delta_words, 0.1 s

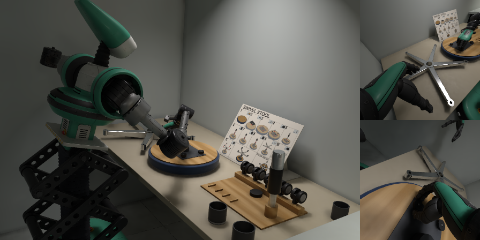R -26 680 1817, -1 100 0, -65 -1 76, 33, tips 15 23 124, 24 71 125, 6 70 125, -10 40 66, -21 39 60. L -365 532 2169, 12 88 -47, -97 0 -26, 96, tips 15 12 123, 21 -106 124, 4 -106 125, -12 -107 122, -28 -104 102. Base. Camera 761, 2 29 96, 100 -5 0

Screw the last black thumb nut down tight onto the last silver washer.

R right 0 close 10t500505500i500495500m500495500r500500500l500500500 B500500500
